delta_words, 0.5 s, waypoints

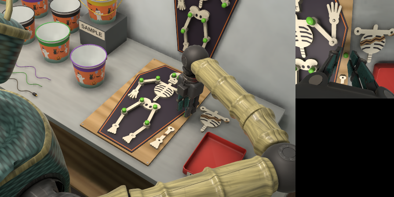R 189 1008 981, 0 100 0, 65 0 -76, 28. Camera 1057, 3 70 71, 100 -5 0

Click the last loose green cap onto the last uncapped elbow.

R right 1 down 5 near 6 tipaway 0
